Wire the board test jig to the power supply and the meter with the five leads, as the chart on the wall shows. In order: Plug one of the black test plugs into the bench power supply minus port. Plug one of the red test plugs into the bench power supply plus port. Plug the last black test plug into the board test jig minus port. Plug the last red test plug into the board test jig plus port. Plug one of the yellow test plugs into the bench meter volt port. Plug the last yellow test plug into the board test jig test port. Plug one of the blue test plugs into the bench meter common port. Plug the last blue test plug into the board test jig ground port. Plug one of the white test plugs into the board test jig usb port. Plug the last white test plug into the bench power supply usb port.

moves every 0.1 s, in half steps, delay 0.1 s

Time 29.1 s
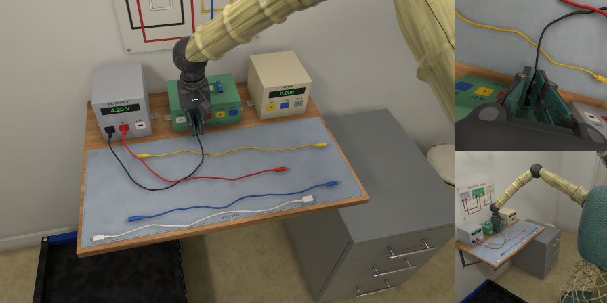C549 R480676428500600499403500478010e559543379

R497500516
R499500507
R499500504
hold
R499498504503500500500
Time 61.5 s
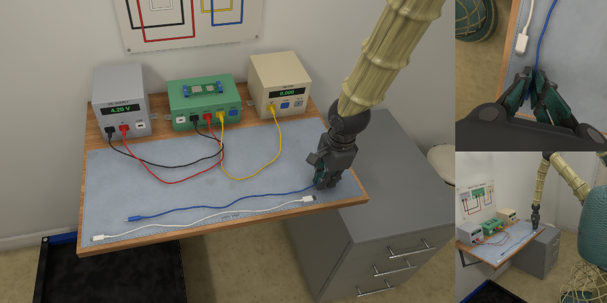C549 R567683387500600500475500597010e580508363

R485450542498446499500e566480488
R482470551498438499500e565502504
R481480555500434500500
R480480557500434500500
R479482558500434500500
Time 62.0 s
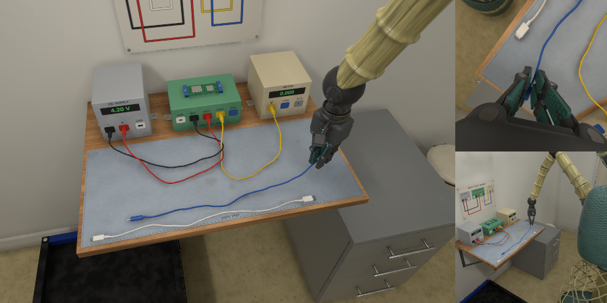C549 R563672398500600500431500572010e597505361

R478488563500434500500e566540525
R475494568502434501500e563552531
R474502573502436501500e552558534
R472510579500436500500e537568540
R471518583500438500500e524576542
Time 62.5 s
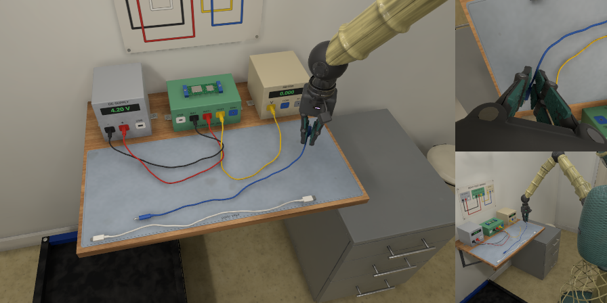C549 R557669416500600500402500519010e614517368

R473526583502448501500e507574541
R476532577502462501500e494568537
R482522558502480501500e491548526
R487510539e490528515
R493500518e492508506
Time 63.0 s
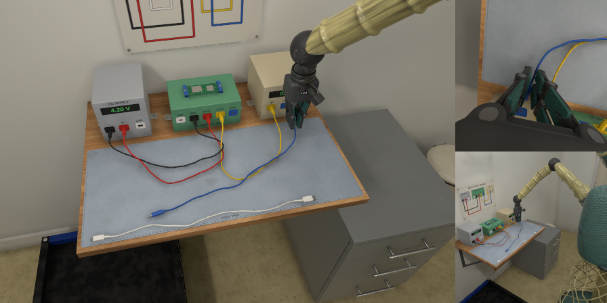C549 R551676437501600499402501478010e616535378

R496498505e496500502
Re498498499
hold
hold
hold
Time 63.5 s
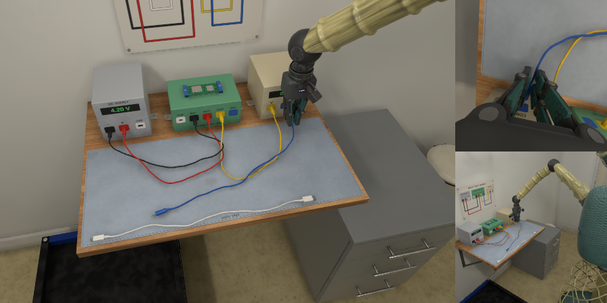C549 R550676440500600500402500478010e614537379

hold
R500500503
R500500506
R499498507
R498498506
R496498507
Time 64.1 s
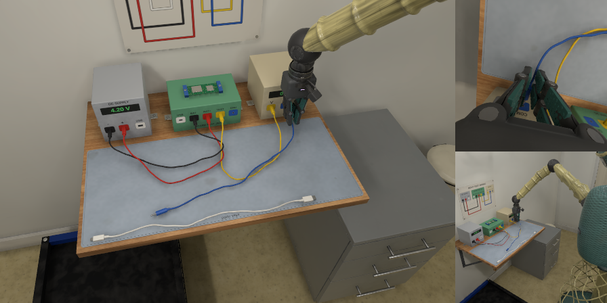C549 R550676441500600500402500478010e614537379

R496498510
R497498513
R495500515
R494498519
R494498522
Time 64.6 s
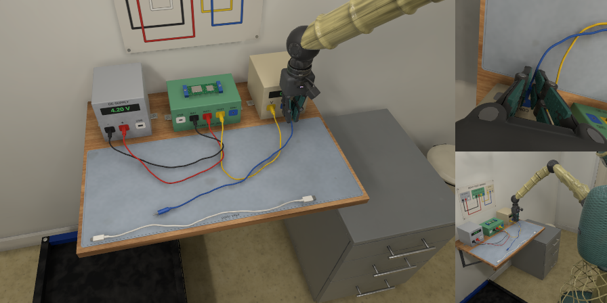C549 R550676444500600499402500478010e613539380

R494498519
hold
R498498506
R499498502
hold
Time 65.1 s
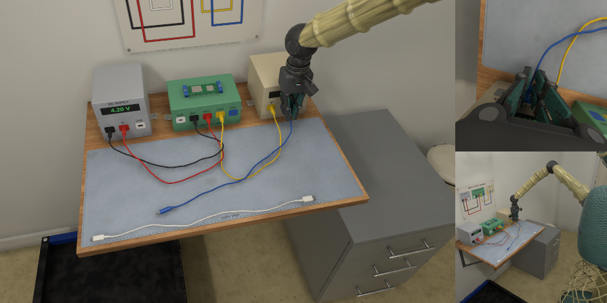C549 R549676446501600499402500478010e612540381

hold
R499498502503500500523
hold
hold
hold
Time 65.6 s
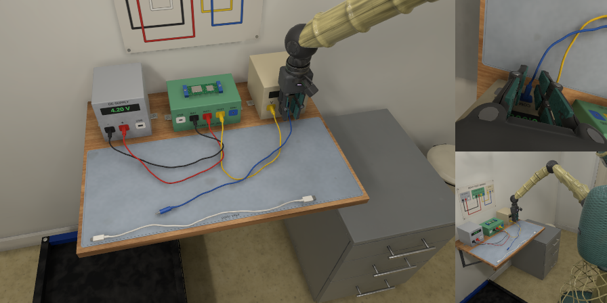C549 R549676446501600500402501478033e612539381

R498488496
R499472492e518488492
R491456479500494500500e522478487
R477446462500482500500
R453450444500468500500
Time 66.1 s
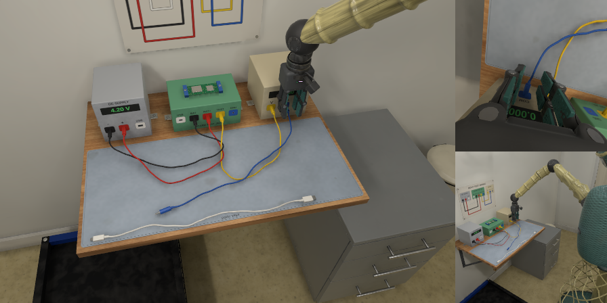C549 R549671444500600500403500476033e615537379

R429470426500454500500
R416484420498446499500e469484497
R410490417498444499500e465490501
R415494418500444500500e459492502
R415496418499444502500e455492500
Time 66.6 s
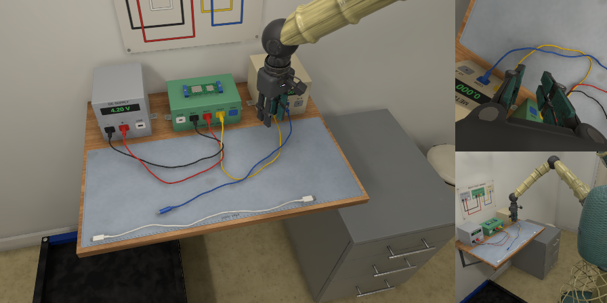C549 R530664425501600501421501439033e609529376

R413500417499444502500e451498502
R413502417500444500500e444500504
R412506419500444500500e439504506
R415510418499444502500e435508505
R415512418497446500500e432510502
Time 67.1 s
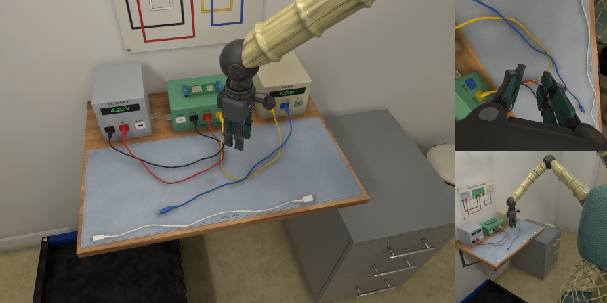C549 R507664404501600501463501407033e593528377

R415512418499446502500e431512501
R412514419499444502500e426514500
R413516420499444502500e422516499
R418516424499448502500e426518497
R425516430499452502500e430518495
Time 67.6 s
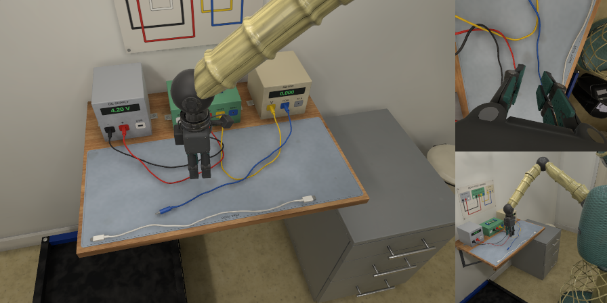C549 R483668382501600501514500401033e573531377

R441514443499460502500e443516496
R457508458499472502500e461512496
R476504476499486502500e480508499
Re494504500
R498500499
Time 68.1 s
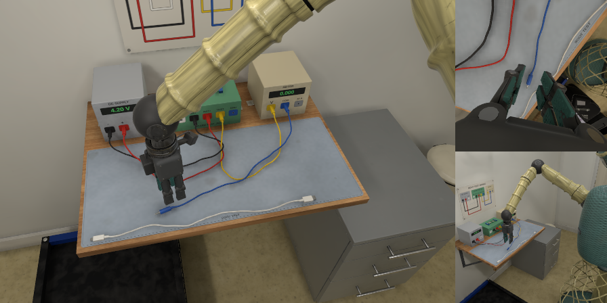C549 R469671369501600500544500410033e559534375

R500500500502500501500
hold
R500498500500500500500
R500500500
hold
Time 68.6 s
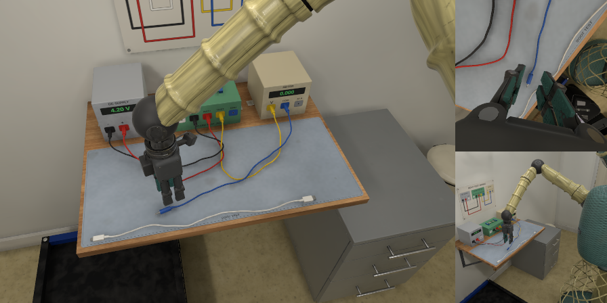C549 R469671368500600501545500411033e559534375

hold
R501516498
R503538497
R504558498e481534510
R506564500
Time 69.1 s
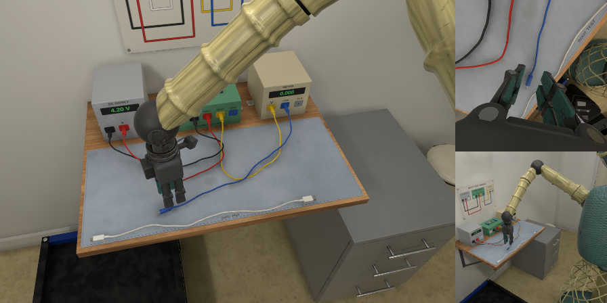C549 R469675368500600500545500410033e557536375

R504554498
R501534498
R500514497
hold
hold
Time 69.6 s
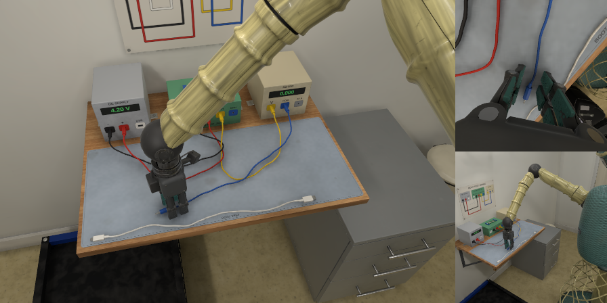C549 R470686368500600501545501410033e553542377

R500504500500498500490
R500504500500498500490
R500504500500500500467
hold
hold
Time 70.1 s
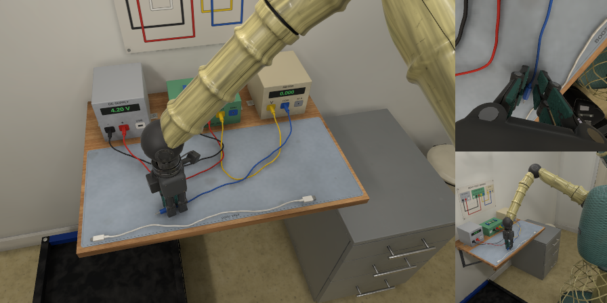C549 R470686368500600500545500411011e553542377

hold
R498500499
R498486499500504500500
R502466501500510500500
R511444515500526500500e535466496
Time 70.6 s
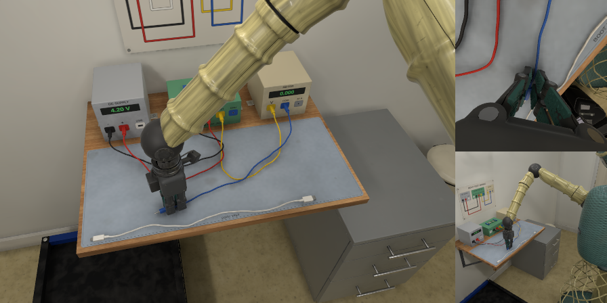C549 R470685368500600500543500410010e553541377

R525436529498544499500e548462496
R535448546498556499500e549464498
R542466555501564498500e545470497
R544474559501568498500e541472496
R544474559500566500500e539474494
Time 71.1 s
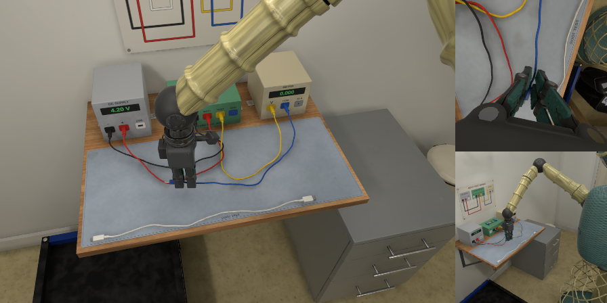C549 R478672379500600500497500400010e564532376

R547474562500566500500e536474495
R551480563500568497500e535480496
R552486569500566497500e534484498
R555490574501566498500e534488498
R560496578500566500500e534492500
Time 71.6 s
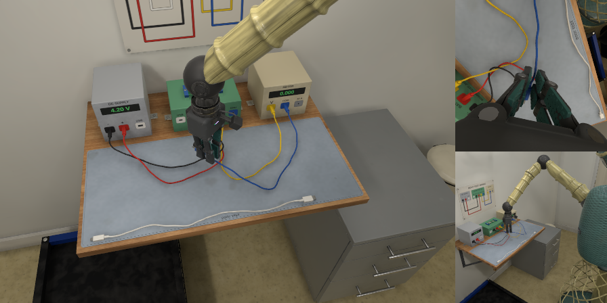C549 R492666397500600500439500421010e575526375

R563502583500566500500e531500503
R566510589501566498500e529506506
R565520590501562498500e523516510
R545534579501546498500e507528517
R526546565503528500500
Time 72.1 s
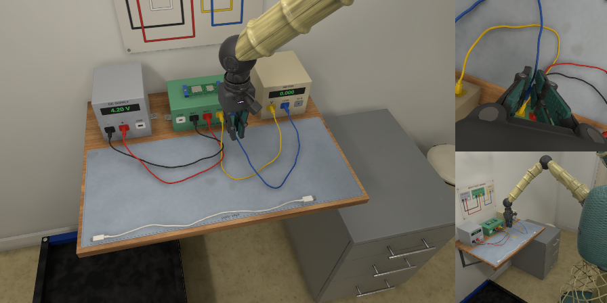C549 R509669420500600499405500469010e584527376

R505538549503512500500
R496520536
R494504519
hold
hold
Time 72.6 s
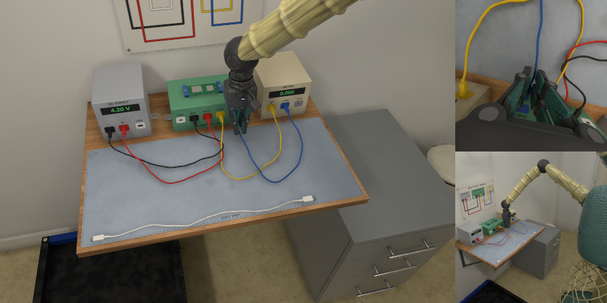C549 R511676430500600500403500478010e582535380

hold
hold
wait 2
R497500503
R495502509
R495502512
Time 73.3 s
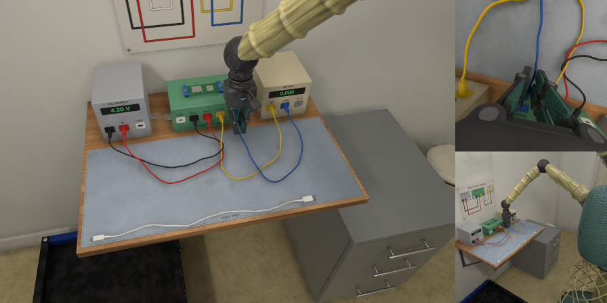C549 R510676431500600500403500477010e582535380

R496500510
R498498509
R498498509
R497498513
R494498519
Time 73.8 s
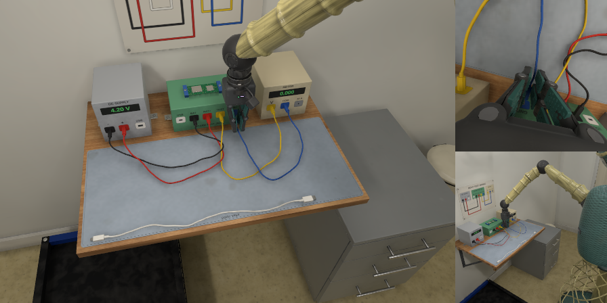C549 R510676433500600500403500478010e581537381

R494500522
R494500522
R493500520
hold
R496500507
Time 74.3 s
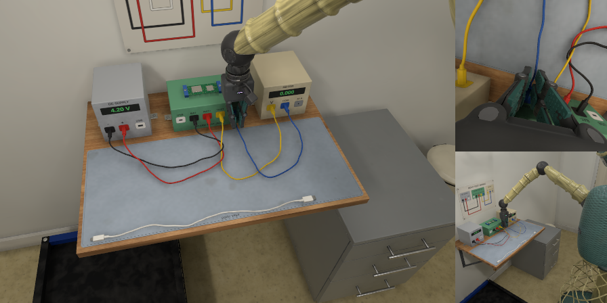C549 R509676436501600499403500478010e580540382

R498500506
R497500503
hold
hold
R496500505502500501524
hold
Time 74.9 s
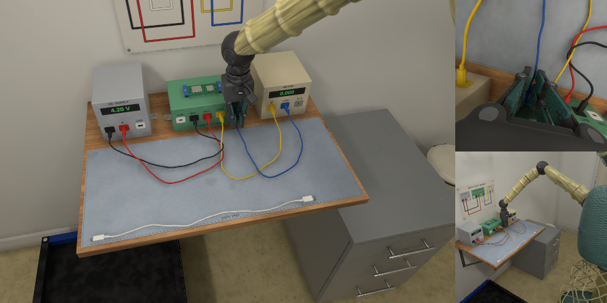C549 R509676436500600499403500478010e580539382

R499500502
hold
R501486496e508496499
R502470491e514484493
R491456477500494500500e512470486
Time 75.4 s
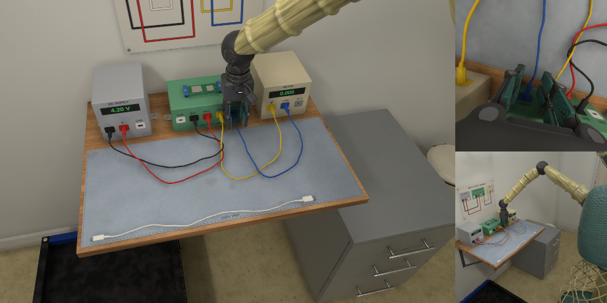C549 R509676437500600500403500478034e581539382

R474446454500484500500e504460483
R453450433501472498500e490462481
R433470418501460498500
R423488409498454499500
R418490408498452499500e454488489
